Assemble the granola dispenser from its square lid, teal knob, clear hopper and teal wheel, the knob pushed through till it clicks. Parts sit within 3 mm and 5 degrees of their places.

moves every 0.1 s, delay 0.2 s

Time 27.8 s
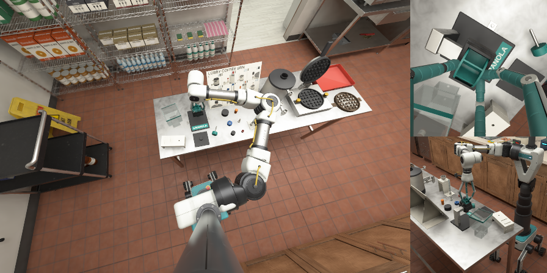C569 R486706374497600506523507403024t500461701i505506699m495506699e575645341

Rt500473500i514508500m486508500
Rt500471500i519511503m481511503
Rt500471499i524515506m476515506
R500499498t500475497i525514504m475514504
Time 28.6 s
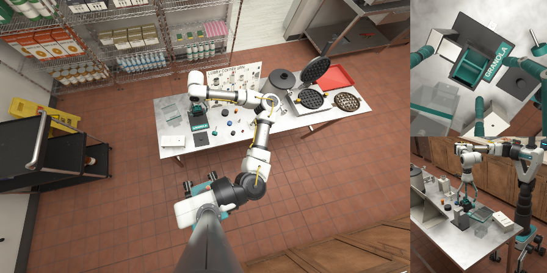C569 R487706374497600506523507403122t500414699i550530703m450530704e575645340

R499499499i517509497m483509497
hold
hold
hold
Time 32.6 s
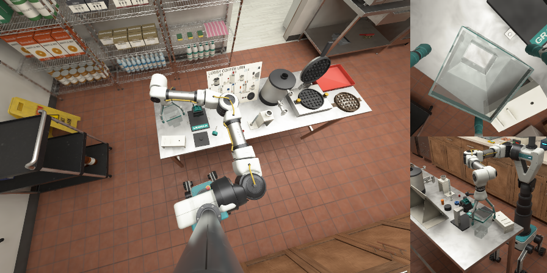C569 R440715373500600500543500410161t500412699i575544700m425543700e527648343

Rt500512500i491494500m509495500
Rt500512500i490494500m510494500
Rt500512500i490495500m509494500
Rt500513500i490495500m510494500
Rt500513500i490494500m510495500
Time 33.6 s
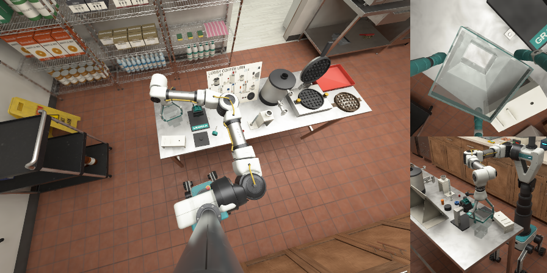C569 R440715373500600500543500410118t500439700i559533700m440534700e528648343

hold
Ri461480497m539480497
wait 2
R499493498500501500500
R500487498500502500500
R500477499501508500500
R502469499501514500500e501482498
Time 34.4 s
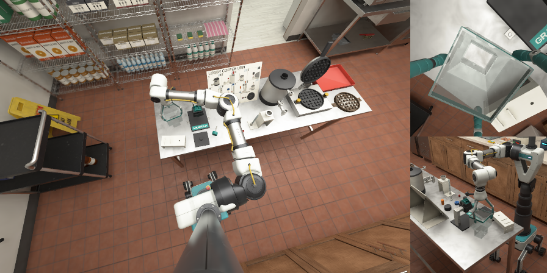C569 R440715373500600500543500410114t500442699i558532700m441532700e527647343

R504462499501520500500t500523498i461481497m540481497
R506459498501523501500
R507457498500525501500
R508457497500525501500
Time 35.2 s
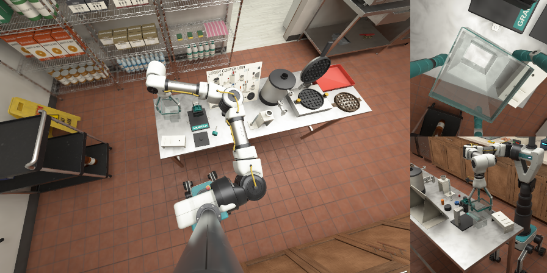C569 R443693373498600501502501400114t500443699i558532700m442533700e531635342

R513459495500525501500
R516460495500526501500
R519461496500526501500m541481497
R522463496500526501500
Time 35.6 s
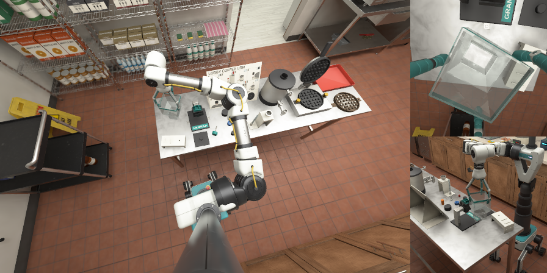C569 R447681372497600502474501403114t500443699i558532700m441533700e534628341

R526466497500525501500e524482495
R530470498500525502500e529476493
R534474498500525502500e534474491
R536477500500525502500i459482497m541482497e536478491
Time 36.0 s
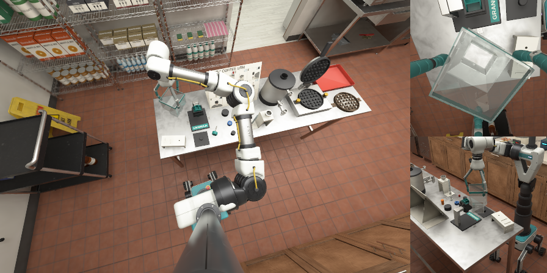C569 R454670372497600503448501414114t500443699i558532700m441533700e541622340

R538481501500525502500
R539485502499525502500
R540489503499525501500
R541491504499526501500
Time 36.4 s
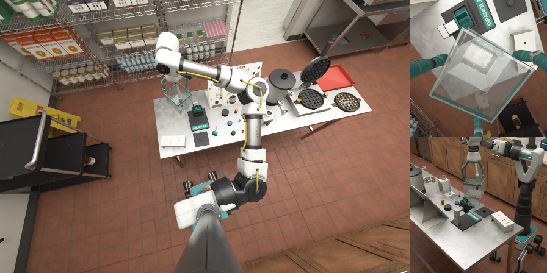C569 R465662372495600504427499432114t500443699i558533700m442534700e553615337

R541494504499526501500e538500493
R541497504499525502500i458483496e538501493
R538500504500523502500e537502492
R533502503500521502500
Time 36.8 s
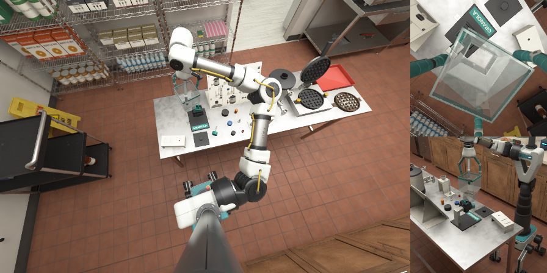C569 R478660374495600505411497455114t500443699i558533700m442534700e564615335

R523504502500515501500
R513505501500510500500t500521499m542482496
R505509500
R501514499500502500500
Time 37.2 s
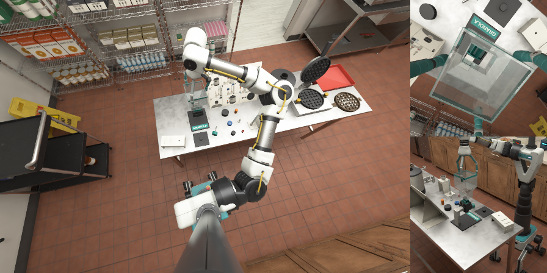C569 R488661375494600506403495475114t500444699i558533700m441534700e572615333

R500517498
R500517498
R500511498
hold
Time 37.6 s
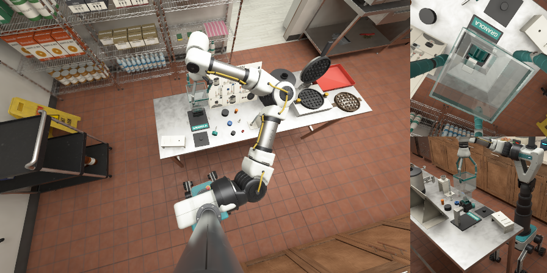C569 R489666375494600506403495477114t500444699i558533700m441534700e574618334

Ri458483496m543483497
hold
hold
R500500499
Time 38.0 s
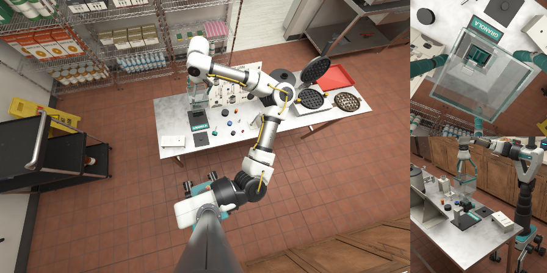C569 R489669375494600506403495477114t500444699i558533700m442534700e574619334

R501502499
R501504499499500501500
R501505499
R499504499
R497503500
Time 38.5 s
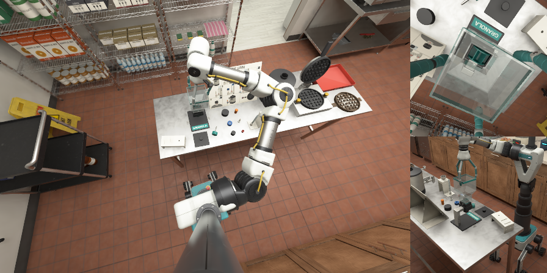C569 R489670376493600505403495477114t500444699i558533700m442534700e575620334

R495501501
R493500503500500499500
R493500503499500497500t500520499i457484496m543483496
R492501503498499496500
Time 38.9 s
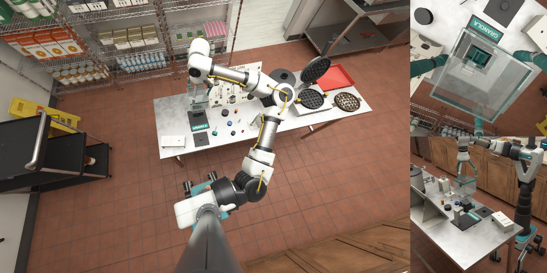C569 R489671376493600505403494478114t500444699i558533700m442534700e574620334

R493502503497500496500
R493503503497500496500i458485496
R495503503497500497500
R496504501
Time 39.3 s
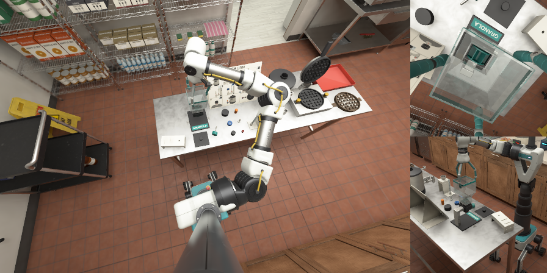C569 R487672377497600502403497477114t500444699i558534700m442534700e569620336

R498505499t500519499i458484496m542484497e497502502
R500506498e502500500
R500506498e503501500
R500506498e503504501
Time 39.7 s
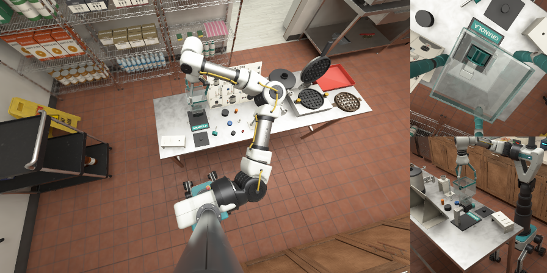C569 R486674378499600500403499477114t500444699i558534700m441534700e567620336

R499506499
R499506499
hold
hold
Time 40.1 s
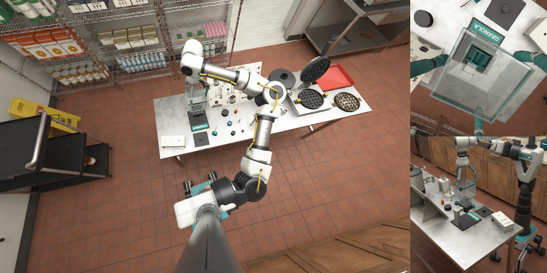C569 R486677378499600500403499477114t500444699i558534700m441534700e567621337

Rm543484496
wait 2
Rt500485500i508505500m492504500
Rt500481499i510506499m491505500
Rt500481498i512507498m490506499
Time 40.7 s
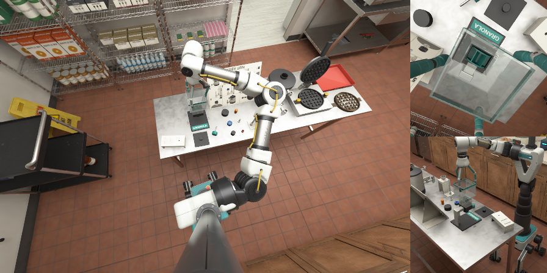C569 R486677378499600500403499477117t500442700i559534700m441535700e567622337

R500500498t500489499i510505499m491505499
Rt500495501i505502500m494503500
Rt500498502i503501501m496502500
Rt500497501i503502501m496502500
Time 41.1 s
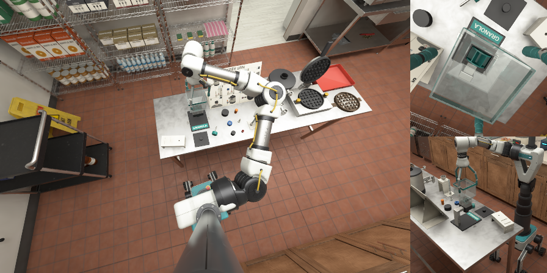C569 R486678378499600500403499477151t500421698i572542699m428542699e568622337

Rt500495500
Rt500494500
Rt500495500
hold
hold
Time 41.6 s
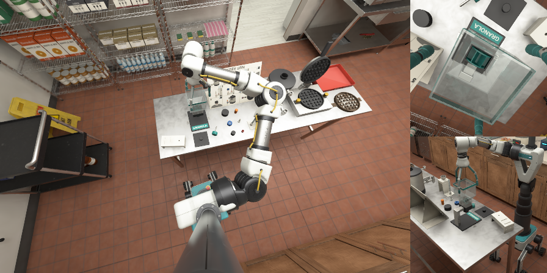C569 R486678378499600500403499477161t500414700i575544700m424544699e568622337

hold
R499486499
R500474499500500499500
R504465499500501499500
R511464497501503498500
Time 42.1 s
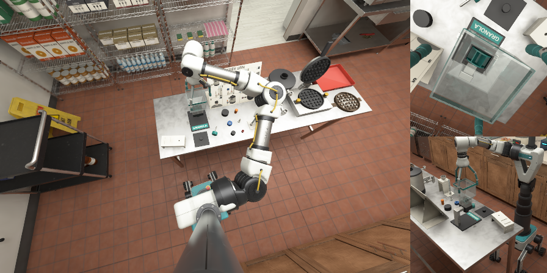C569 R486675378499600500403499477162t500413699i575544700m424544699e567621337

R526465495501505498500e515484489
R542467492501507498500e530478481
R557477486501509498500e545482477
R564491479501509497500
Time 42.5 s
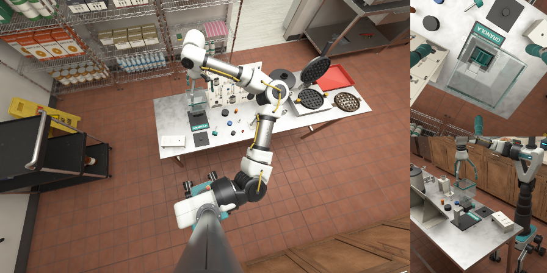C569 R493664378501600501402501481162t500413699i575544700m424544699e570615333

R563510473501509497500
R556527469501509497500
R546542466501509497500
R536551464501509497500e546526483
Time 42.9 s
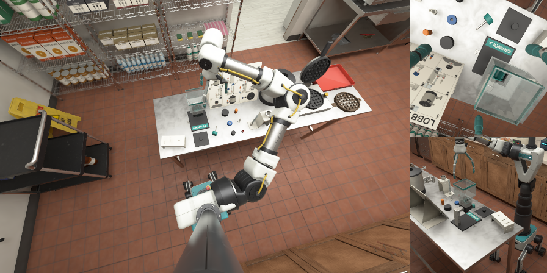C569 R513665371503600502400504491162t500413699i575544700m424544699e588615327

R525558463501509497500e538526486
R516563464501510497500e530525489
R508566466501509497500
R502568469501509497500
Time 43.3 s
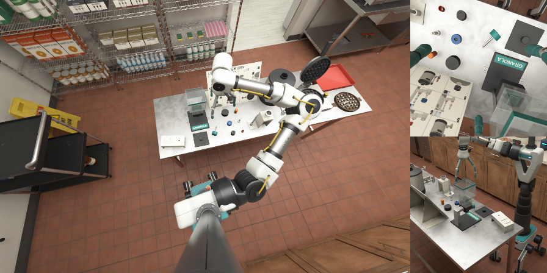C569 R522682361507600503400507502162t500413699i575544700m424544699e600623322

R495569472501509497500
R489570475501509498500
R482570480502509498500
R477569484502509498500
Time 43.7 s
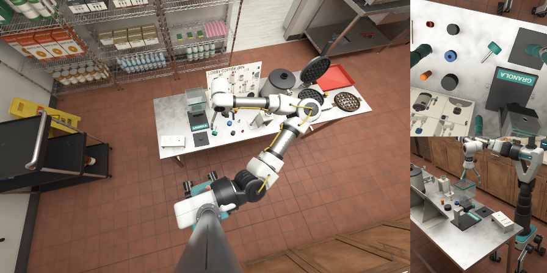C569 R522704352511599504401510512162t500413699i575544700m424544699e602631323

R473564490502509498500
R472558493502508498500
R475547497502506499500
R479535498502505500500
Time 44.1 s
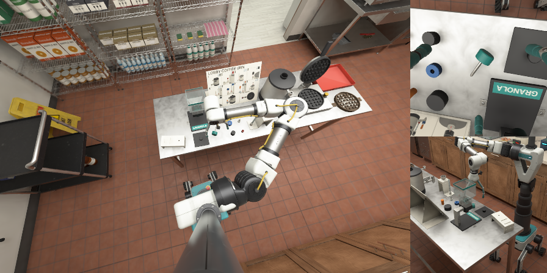C569 R515725348514599504403513522162t500413699i575544700m424544699e594638331

R487521499
R493510499
hold
hold
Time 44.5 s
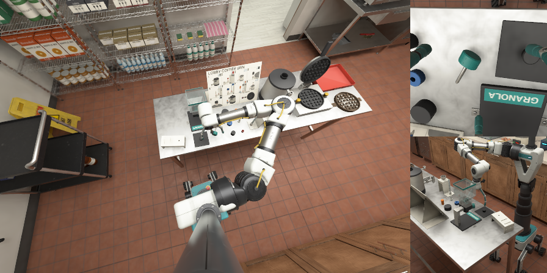C569 R511735348515599505404513526162t500413699i575544700m424544699e589642334

hold
Rt500507500i495497500m506496500
Rt500513502i484490504m516490504
Rt500513502i484490504m516490504
Rt500512501i484490503m516491503
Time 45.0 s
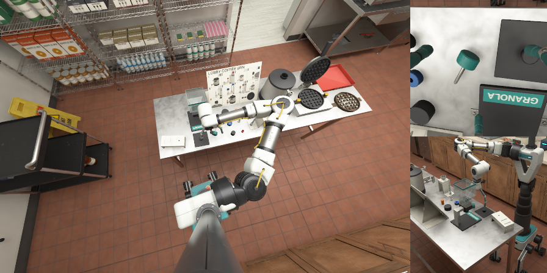C569 R510735348514599505404512526145t500421700i568540701m432539700e589642335

Rt500508500i483491502m517491502
Rt500507499i483491501m517491501
Rt500507499i484491500m516491500
Rt500507499i484490499m516490499
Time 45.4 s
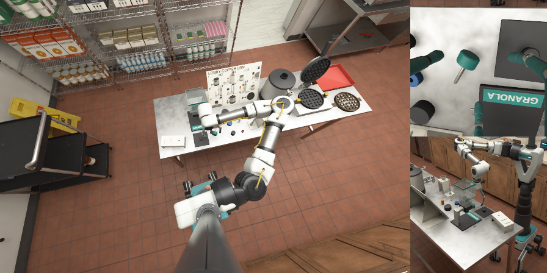C569 R510735348514599505404512526101t500434701i546527705m454527704e589642335

Rt500505499i484490498m516490498
Ri484491497m516491497
Ri485492497m514492498
Ri487493498m512493498
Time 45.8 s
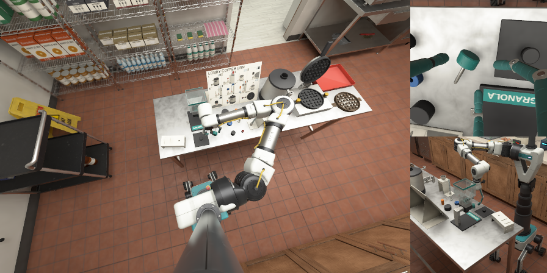C569 R510735348514599505404512526063t500442700i524514702m475514702e589642335

Ri489493499m511494499
Ri492495499m509495499
R499500498
R500506498
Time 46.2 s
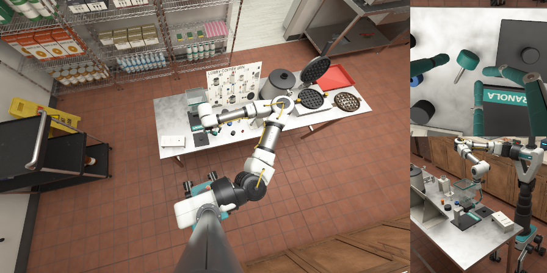C569 R510735348514599505404512526040t500442700i509505700m490506700e589642335

R500515498e499506501
R502524499e500510501
R503529499
R503528500
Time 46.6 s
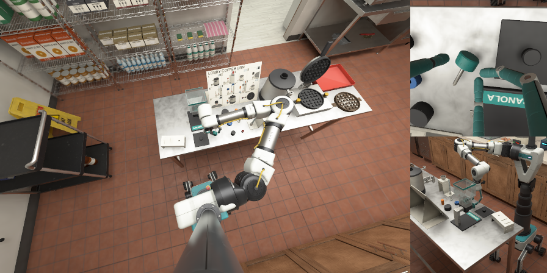C569 R510739348514599505404512526037t500442700i508504700m493504700e588643335

R503523499
R502514499
hold
hold
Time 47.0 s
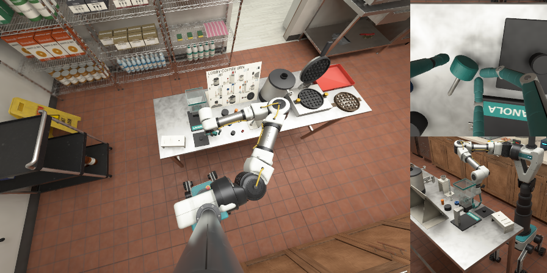C569 R511747349514599505404512526037t500442700i508504700m493504700e588648336

hold
hold
Rt500505500i495497500m505497500
R499499499
Rt500505500i496498500
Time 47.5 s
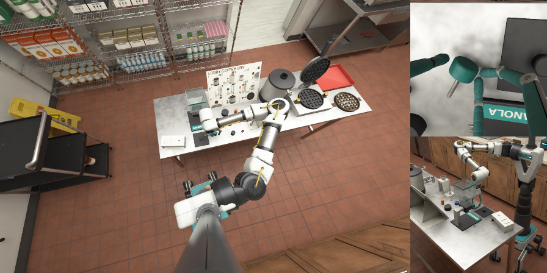C569 R512748349514599505404512526034t500443700i506503700m494504700e588648336

Rt500505500
Rt500505500
Rt500505500
Rt500516498i478488489m522488489
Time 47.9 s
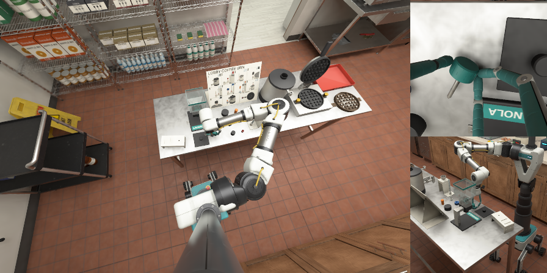C569 R511748349514599505404512526028t500449700i505502701m495502701e588648336

Rt500533493i460477474m540477474
Rt500547487i447470459m553470459
Ri448471460m552471460
Rt500546487i447469459m553469459
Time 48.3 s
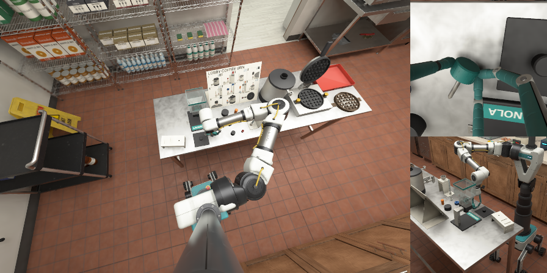C569 R511748349514599505404512526022t500454698i503502699m497502699e588648336

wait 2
R499495499500499500500t500545488
R498490499500498499500
R493479498501494496500
R486470496502490492500
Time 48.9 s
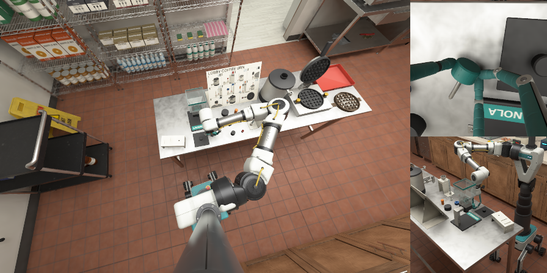C569 R511747349514599505404512525022t500455698i503502700m497502700e588648335

R478461491502486489500
R472456487502483487500e451469514
R468455484501482485500e443466513
R465455484501481484500
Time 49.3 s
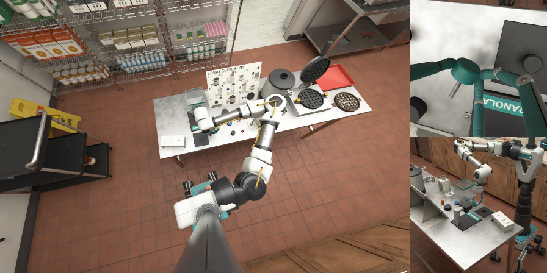C569 R506736347522597510403521513022t500455698i503502700m497502700e578641339

R461457490500481484500
R459460497500482484500
R460464508499483484500e436475500
R464468514498484485500e441470494
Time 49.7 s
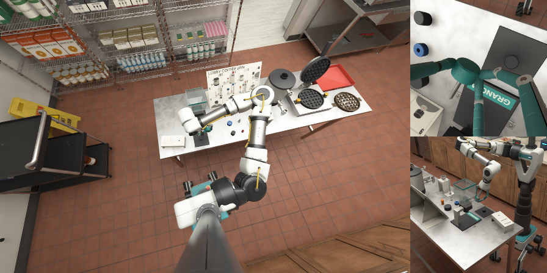C569 R496723345536592516407537494022t500455698i503502700m497502700e558631342

R474476514499488489500e456473492
R484486511
R493493510500497497500
R497497510
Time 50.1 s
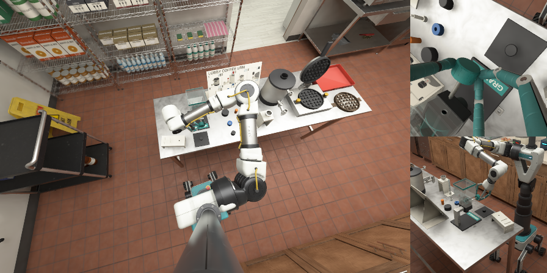C569 R488714349545587521415549480022t500455698i503502700m497502700e543623340

R498498508
hold
hold
hold
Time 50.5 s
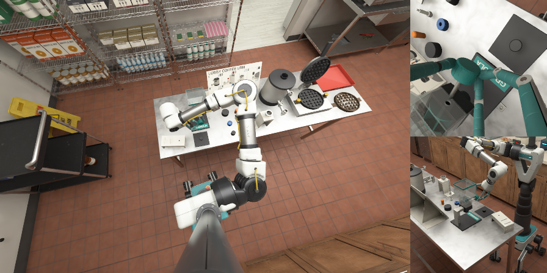C569 R488714352546586521416550479022t500455698i503502700m497502700e542623340

hold
R499499499
R498499500
R497499502501500500500
R497499504
R497499506
R497499507
